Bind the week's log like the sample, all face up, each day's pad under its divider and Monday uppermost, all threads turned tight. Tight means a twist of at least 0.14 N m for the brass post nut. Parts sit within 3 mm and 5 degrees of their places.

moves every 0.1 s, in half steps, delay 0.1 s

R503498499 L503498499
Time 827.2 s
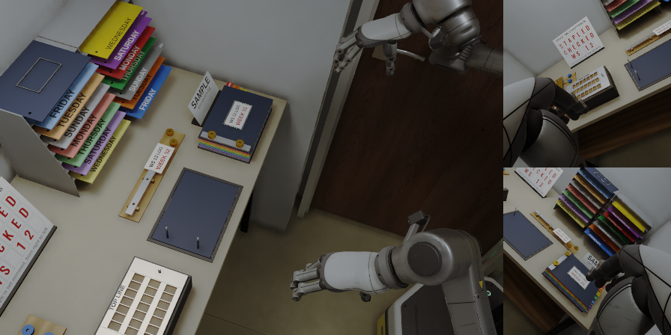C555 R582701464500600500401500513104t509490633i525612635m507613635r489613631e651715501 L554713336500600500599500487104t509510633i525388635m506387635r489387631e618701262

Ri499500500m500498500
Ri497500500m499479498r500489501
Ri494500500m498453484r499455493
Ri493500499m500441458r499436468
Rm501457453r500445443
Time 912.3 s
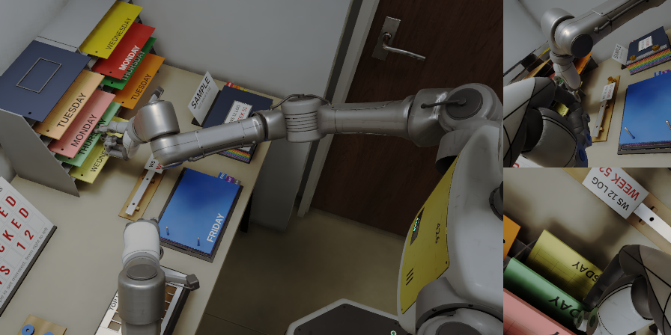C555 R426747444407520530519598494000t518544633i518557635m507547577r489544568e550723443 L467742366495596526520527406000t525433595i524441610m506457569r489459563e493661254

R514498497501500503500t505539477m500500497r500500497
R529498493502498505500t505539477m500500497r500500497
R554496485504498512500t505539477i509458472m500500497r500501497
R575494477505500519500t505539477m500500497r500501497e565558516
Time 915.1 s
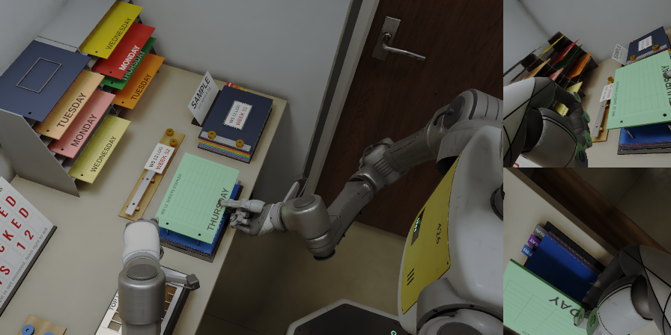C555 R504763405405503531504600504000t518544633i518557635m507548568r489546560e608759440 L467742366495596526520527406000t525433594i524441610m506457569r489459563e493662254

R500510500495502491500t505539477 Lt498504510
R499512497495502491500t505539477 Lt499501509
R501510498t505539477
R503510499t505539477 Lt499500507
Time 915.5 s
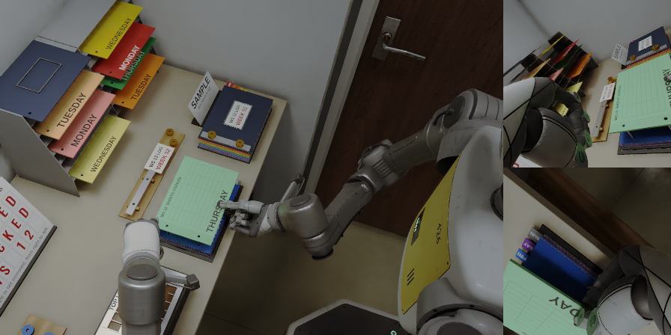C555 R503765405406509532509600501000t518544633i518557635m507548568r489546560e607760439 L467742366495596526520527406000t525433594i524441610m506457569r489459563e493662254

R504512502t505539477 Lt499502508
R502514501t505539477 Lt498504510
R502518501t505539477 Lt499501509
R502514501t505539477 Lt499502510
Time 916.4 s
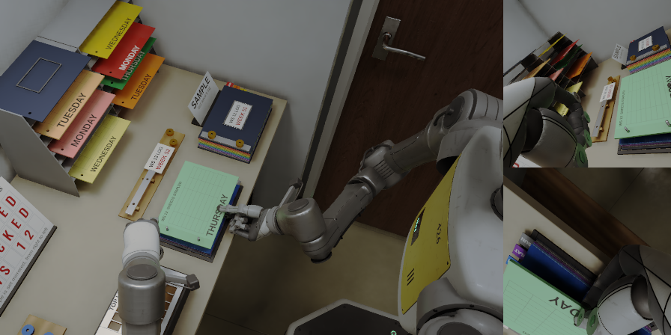C555 R503770405406509532509600501000t518544633i518557635m507548568r489546560e609760439 L467742366495596526520527406000t525433594i524441610m506457569r489459563e493662254

R502502501491500485500t500499500i500501500 Lt499501509
R501502503489500478500 Lt499502510
R502502501488500476500i498501500e477500488 Lt499501508
R512502496489500478500t500500499i499500499 Lt498504510
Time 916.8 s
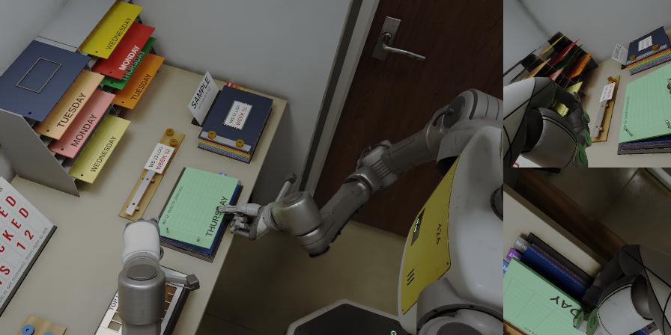C555 R503771405407521531521598495000t517542634i518560636m507548567r489546560e607760438 L467742366495596526520527406000t525433594i524441609m506457569r489459563e493662254

R526502494492500484500t500499499i499501499 Lt499501508
R534484490 Lt499501509
R534460490t500499500
R520432499502500505500
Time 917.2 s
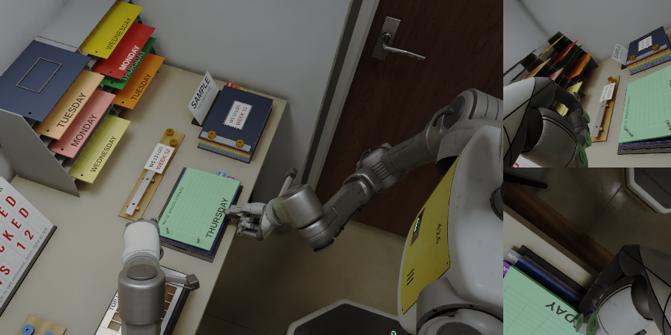C555 R509770403410531529530595490000t517541633i517561635m507548567r489546560e606760437 L467742366495596526520527406000t525433594i524441609m506457569r489459563e493662254

R503410514504502510500t500499501m500500502r500498504e469494502 Lt499501507
R479418545502502510500t500498501i500501501m500499507r500497507e466484520 Lt499502510
R457442578501500507500m500499505r500497507e471474544 Lt499501507
R443462602502500505500m500499508r500499506e478466563 Lt499500508
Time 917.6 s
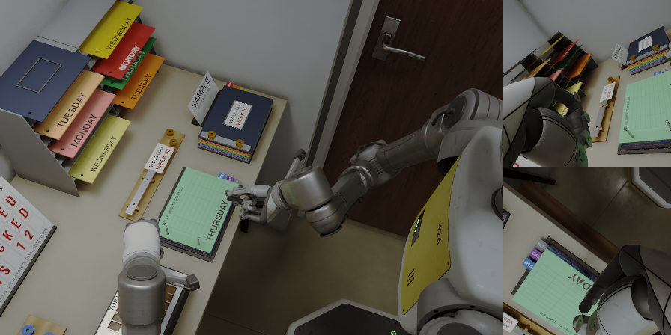C555 R507754409408526530525596492000t517540634i517562635m507548571r489544565e602759438 L467742366495596526520527406000t525433594i524441610m506457569r489459563e492662254

R437472610m500500506r500500505e484462565 Lt499501509
R436476612501500503500m500500506e485460563 Lt499502508
R436476614500500504500e486458561 Lt499502510
R436476614r500500501e483456556 Lt498504510
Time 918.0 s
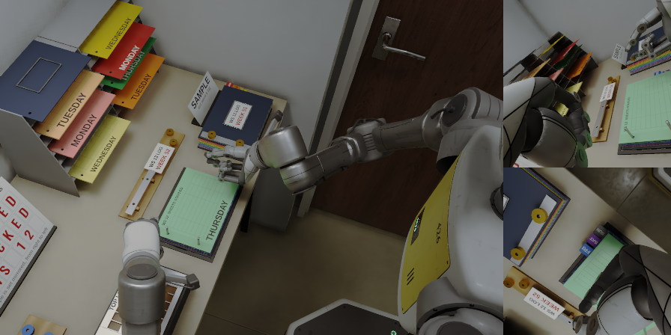C555 R493748432408524530523597492000t517539634i517562636m507547579r489543571e598751451 L467742366495596526520527406000t525434594i524441610m506457569r489459563e493662254

R436478614501500503500e481454551
R436478612503500503500e476454547
R436478612e474456541 Lt499500509
R437480610501502503500e470456535 Lt499501510
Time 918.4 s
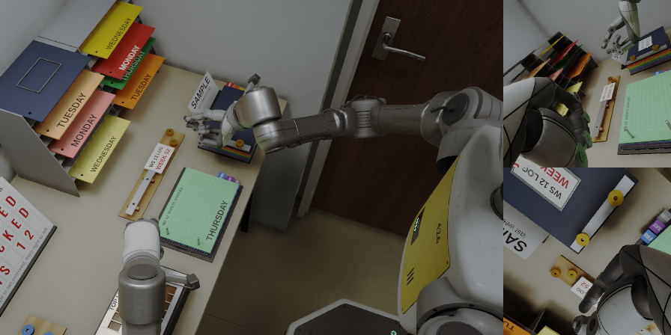C555 R478743459407522530521598493000t517539634i517562636m507547580r489543571e593740464 L467742366495596526520527406000t525434594i524441610m506457569r489459563e493662254

R439482605e469458528 Lt499500507
R444486598501500503500e469460524 Lt498504510
R447492593e466462519 Lt499501509
R451496588e464464513 Lt499502510
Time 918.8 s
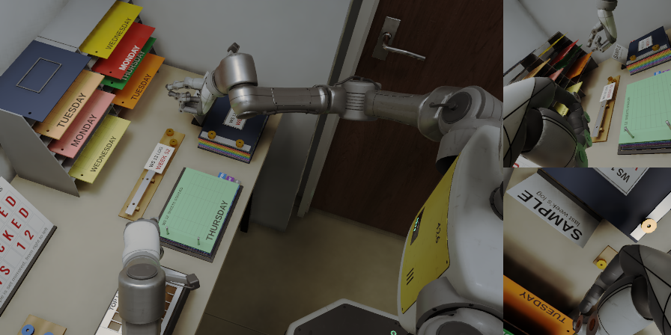C555 R467740478407521530520598493000t517539634i517562636m507547580r489543571e589733469 L467742366495596526520527406000t525434594i524441610m506457569r489459563e493661254

R450498583e459464509 Lt499501507
R460498570e463470506 Lt498504510
R469498554 Lt499501509
R483498532 Lt499502510
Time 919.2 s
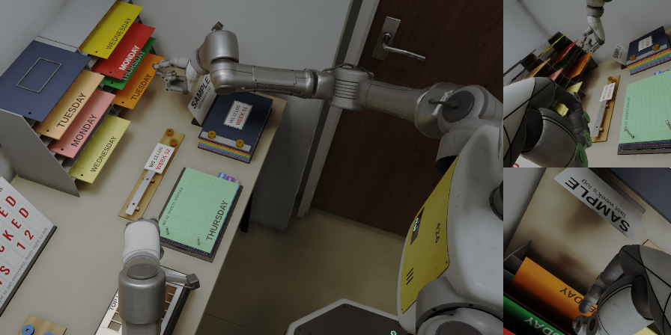C555 R457740494407521530519598493000t517539634i517562636m507547580r489543571e582726472 L467742366495596526520527406000t525434594i524442610m506457569r489459563e493661254

R495500511 Lt499501508
R502500501 Lt498504510
Lt499501509
Lt499501507
Lt499502508
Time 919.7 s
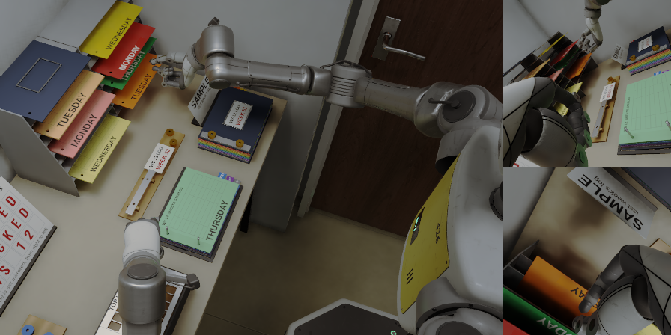C555 R455740497407521530520598494000t517539634i517562636m507547580r489543571e580724472 L467742366495596526520527406000t525433594i524441610m506457569r489459563e493661254

Lt499501509
R500498496 Lt499502510
Lt499501508
Lt498504510
Lt499501508
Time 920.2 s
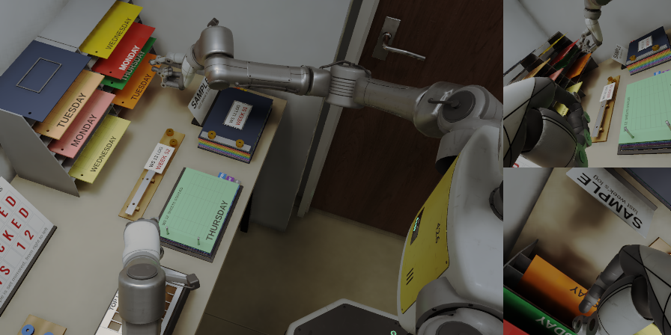C555 R455740497407521530520598494000t517539634i517562636m507547580r489543571e579724472 L467742366495596526520527406000t525433594i524442609m506457569r489459563e493661254

Lt499500509
R498498499
R484498502
R470498505 Lt499504509
R465498505 Lt499501509
R470496505 Lt499504509
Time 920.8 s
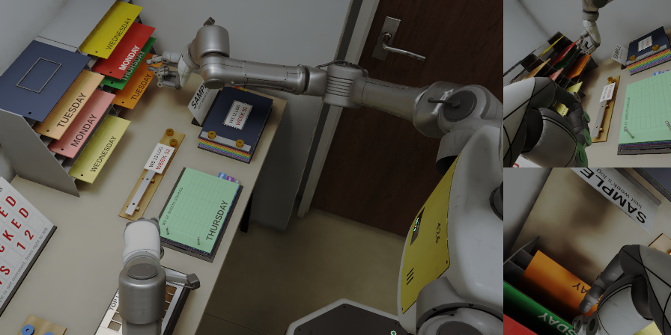C555 R451740497407521530520598494000t517539634i517562636m507547580r489543571e576723471 L467742366494596526520527406000t525432594i524441609m506457569r489459563e493661254

R476496505 Lt499501509
R481496505
R483496504 Lt499501508
R488498504 Lt499502510
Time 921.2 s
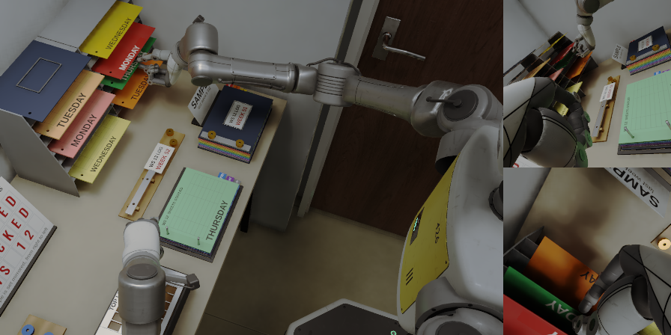C555 R445740499407520530519598494000t517539634i517562636m507547580r489543571e570720469 L467742366495596526520527406000t525433594i524441610m506457569r489459563e493661254

R493498501 Lt498504511
Lt499500507
hold
hold
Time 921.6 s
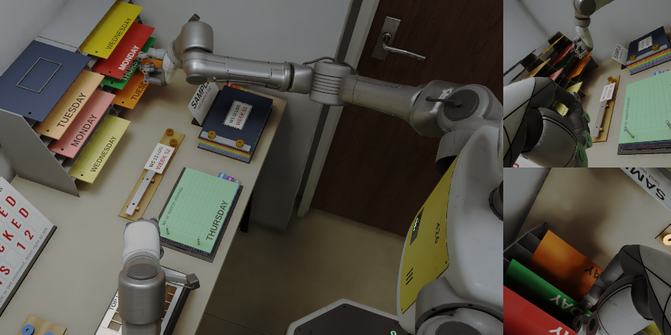C555 R443740499407521530520598494000t517539634i517562636m507547580r489543571e568719468 L467742366495596526520527406000t525433594i524441610m506457569r489459563e493661254

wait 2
Lt499502508
R504496500 Lt498504511
Lt499501510
Lt499502510
Lt499501507
Rt500499501i500499500 Lt498504510
Rt500502501i500495500 Lt499501509
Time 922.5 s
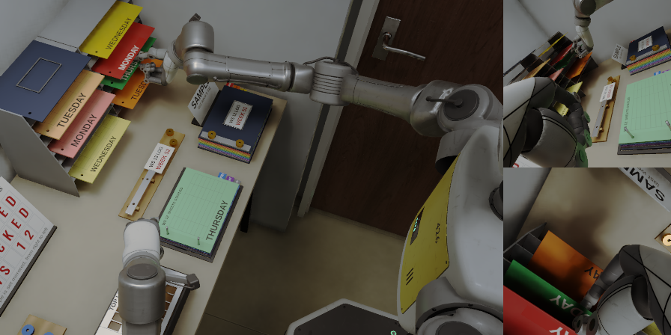C555 R443740500407521530520598494000t517539634i517562636m507547580r489543571e568719468 L467742366495596526520527406000t525433594i524441610m506457569r489459563e493661254

Rt500504501i500494500 Lt499502510
Rt501506500i501494500 Lt499501507
Rt501504499 Lt498504510
Rt502516493i503482493m500500499r500500499 Lt499501509
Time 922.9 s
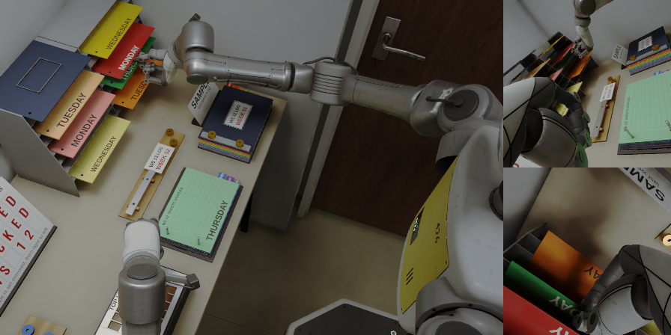C555 R443740500407521530520598494000t517543634i518557636m507547579r489543571e568719468 L467742366495596526520527406000t525433594i524442610m506457569r489459563e493661254

Rt504532484i507467482m500500497r500500497 Lt499502510
Rt506543474i510456471 Lt499501508
Rt506542475m500500497r500500497 Lt498504510
Rt506541476i510458472m500500497r500500497 Lt499501509
R513498495501500503500t505540476i510457471m500500497r500500497
R529498488501502507500t505540476m500500497r500500497 Lt499501507
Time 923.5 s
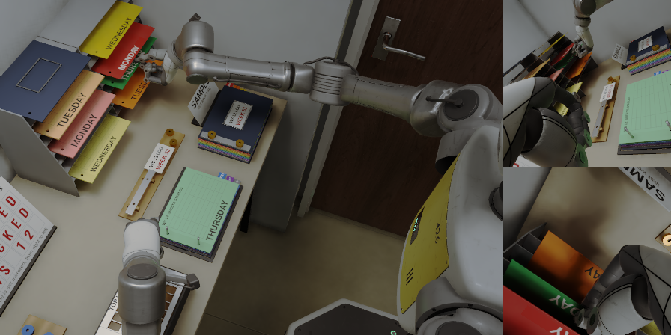C555 R443740499407520530519598494000t518545633i518556636m507547575r489543567e569719469 L467742366495596526520527406000t525433594i524442610m506457569r489459563e493661254

R555496482503502508500t505540476m500500497r500501497e552536506 Lt499502508
R578492474503500508500t505540476m500500497r500501497e571542512 Lt499503509
R595490468t505540476m500500497r500501497e584540517 Lt499502508
R603490467500500504500t505540477m500500497e588534517 Lt499501509
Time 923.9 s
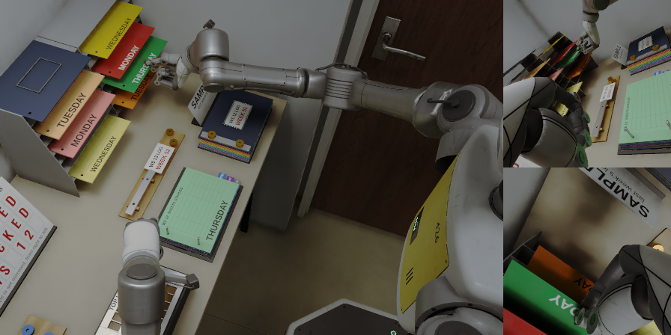C555 R456739495406515531515599495000t518545633i518556636m507547571r489544563e584727472 L467742366495596526520527406000t525433594i524442609m506457569r489459563e493661253

R603492465501500503500t505540477m500501497r500501498e589530515 Lt499503509
R603494460t505540477e586526512 Lt499501509
R590498449t505539476r500502499e571526501
R576502436t505539476e556526491
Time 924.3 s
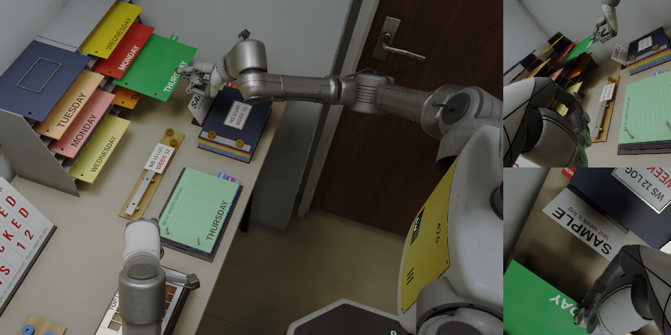C555 R477738487406514532514599496000t518546633i518556636m507548568r489545561e603733474 L467742366495596526520527406000t525433594i524442609m506457569r489459563e493662254

R558510418t505539477e533532479 Lt498504510
R542514405502500501500t505539477e514538467 Lt499501509
R531516394503500499500t505539477i510456470e497540460 Lt499501507
R526516390503500499500t505539477e490540455 Lt499501509
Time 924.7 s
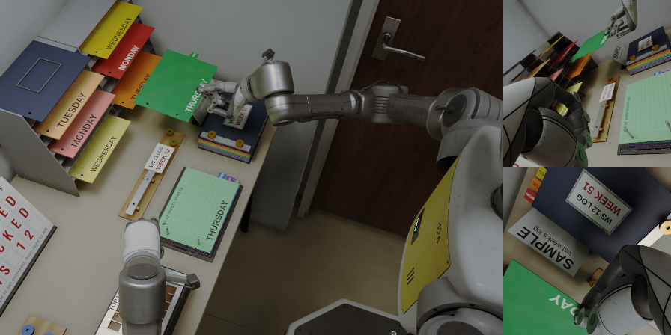C555 R488740472406514532513599496000t518546633i518556636m507548568r489547560e608738470 L467742366495596526520527406000t525433594i524441610m506457569r489459563e493662254

R526518390t505539477e488540452 Lt499502508
R526518390502498501500t505539477e485540446 Lt498504511
R528518390503498499500t505539477e484540444 Lt499500507
R528518390t505539477e481538440
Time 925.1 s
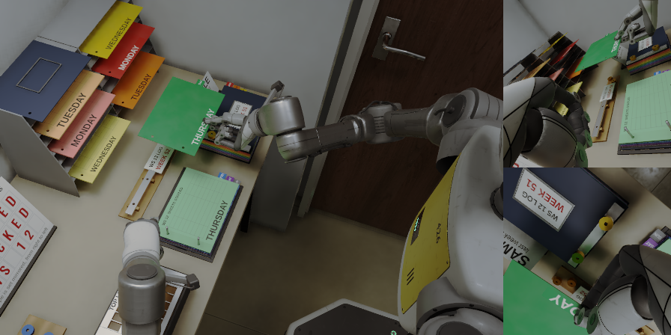C555 R494744446406514531514599498000t518546633i518556636m507548568r489547560e606749457 L467742366495596526520527406000t525434594i524441610m506457569r489459563e493662254

R525518391t505539477e480534438 Lt499500507
R525518391502500501500t505539477e481534436 Lt499502508
R527516392t505539477e482532434 Lt498504511
R527516392503500499500t505539477e483528432 Lt499500509
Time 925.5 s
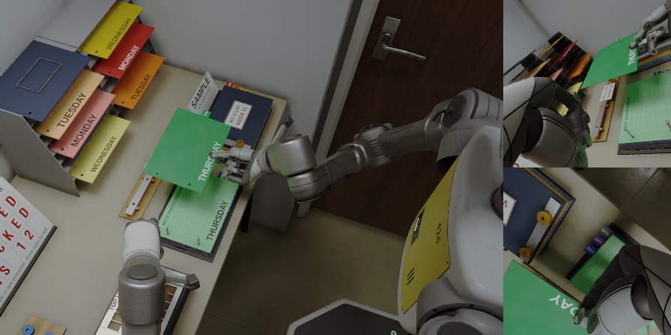C555 R498748426406514532514599499000t518546633i518556636m507548568r489547560e603755447 L467742366495596526520527406000t525433594i524441610m506457569r489459563e493662254

R522522410t504539477e490522442 Lt499501510
R517530431t504538477e500518457 Lt499501507
R512540460t504538477e512514477 Lt499502508
R508542482t504538477e518508492
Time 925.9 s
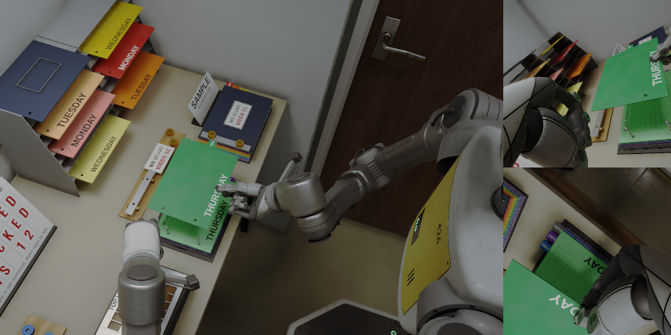C555 R503753407406514532515599500000t518546633i518556636m507548568r489547560e601760435 L467742366495596526520527406000t525433594i524441610m506457569r489459563e493662254

R505542493500498500500t504538478e519504501 Lt498504510
R503536499t504538478e517502505 Lt499500509
R502522501t504538478 Lt499502510
Rt504538477 Lt499501508
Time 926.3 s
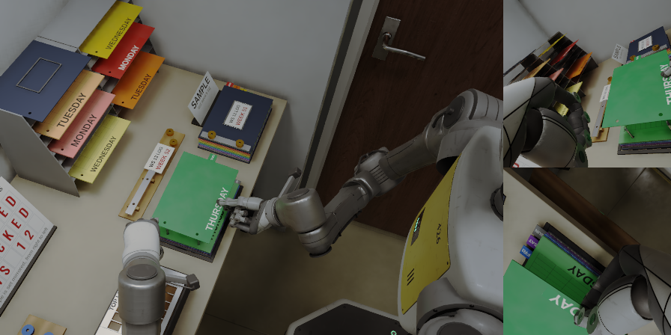C555 R503762404406514532515599501000t518546633i518556636m507548568r489547560e606761434 L467742366495596526520527406000t525433594i524441610m506457569r489459563e493662254

R504500502t504538477 Lt499502508
Rt504538477 Lt498504510
Rt504538477i510456469 Lt499501509
Rt504538477
Rt504538478 Lt499501507
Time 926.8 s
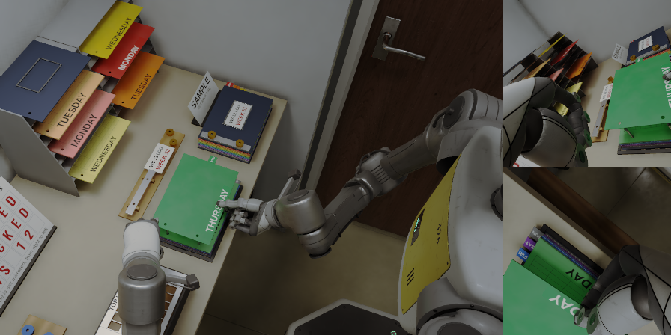C555 R503763404406514531515599501000t518546633i518556636m507548568r489547560e606761434 L467742366495596526520527406000t525433594i524442610m506457569r489459563e493662254

R501498503t504538478 Lt499502508
Rt504538478 Lt499503509
Rt504538478 Lt499502508
Rt504538478 Lt499501509
Rt504538478 Lt499502510
R504502502t504538478 Lt499501508
R506506502499502493500t504538478 Lt499503509
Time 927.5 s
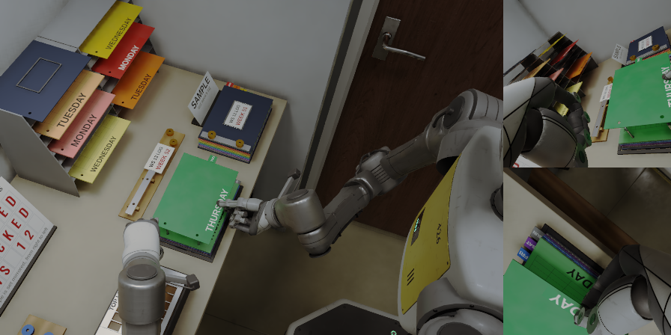C555 R503763405406514531515599501000t518546633i518556636m507548568r489547560e606761434 L467742366495596526520527406000t525433594i524442609m506457569r489459563e493662254

R506510502496502488500t504538478i510455469 Lt499502508
R504510502498500490500t504538478 Lt499500509
R502512501t504537478 Lt499500510
R504512500t504537478
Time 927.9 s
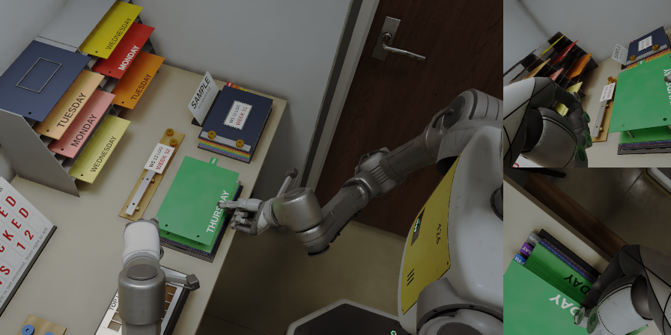C555 R504765405407520532521598499000t518546633i518556636m507548568r489547560e605761434 L467742366495596526520527406000t525434594i524441610m506457569r489459563e493662254

R504514500t504537479 Lt499501507
R502516501t504537479 Lt499501509
R502516501t504537479 Lt499502508
R502510501t504537479 Lt498504511
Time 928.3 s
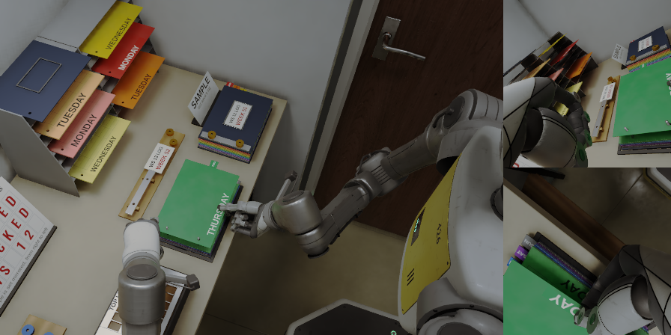C555 R504769405407521532521598499000t518546633i518556636m507548568r489547560e607761434 L467742366495596526520527406000t525433594i524441610m506457569r489459563e493662254

Rt503537479
Rt503537478
Rt503537478 Lt499500509
R502498501496500498500t502526488i506468483 Lt499500507
R502500501490500492500t500506498i501492497 Lt499502508
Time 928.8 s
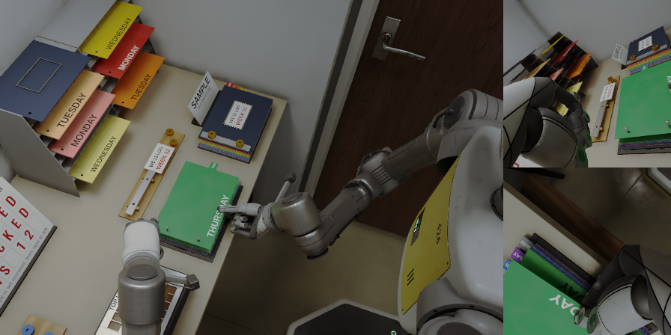C555 R504770405407521532521598499000t518546633i518556636m507548568r489547560e607761434 L467742366495596526520527406000t525433594i524441610m506457569r489459563e493662254

R507502499486500486500t500499500i500501500
R519504495488500486500
R531496493493500491500t500500499i500501500 Lt498504511
R536476491497500497500 Lt499500510
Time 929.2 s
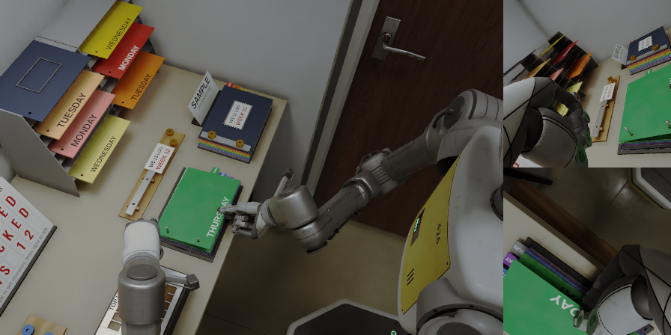C555 R505771404409530530529595492000t517543634i518558636m507548568r489547560e606762433 L467742366495596526520527406000t525433594i524442609m506457569r489459563e493662254

R529450493499500502500t500498499i500503499e498504488 Lt499500508
R509424499502502510500t500497500m500500502r500499503e476498490 Lt499502508
R480416511504502512500t499497501i499504500m500500504r500498506e452490500 Lt498505511
R445434529502500510500t499497501m500499504r500497507e437482511
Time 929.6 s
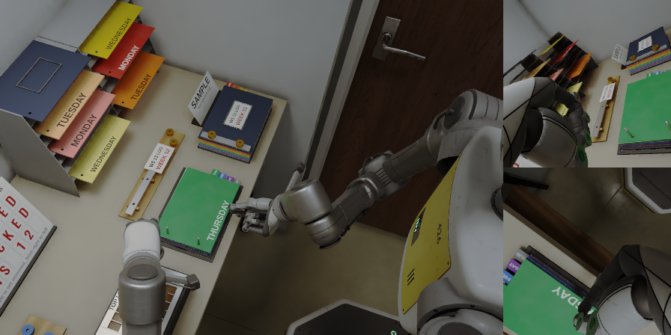C555 R510761403409529529528596491000t517542633i518560635m507548568r489546561e606762432 L467742366495596526520527406000t525433594i524441610m506457569r489459563e493662254

R417458544502500505500m500499508r500498507e431476519 Lt499501510
R401472552502500505500m499500505r500499505e429470525 Lt499500507
R395478554m499501504e431466526 Lt499502508
R395480556501500503500m500500502e432464524 Lt498505511
